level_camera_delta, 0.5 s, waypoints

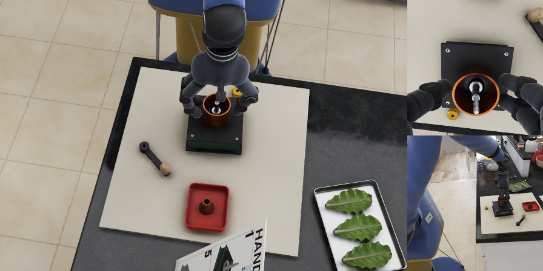R 48 1013 679, -1 100 0, -100 -1 7, 64, tips 0 -44 177, 15 42 178, -15 43 178. Camera 1122, 2 86 51, 100 -2 0

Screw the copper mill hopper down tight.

R500499501500502500486t500508500i500493500m500492500
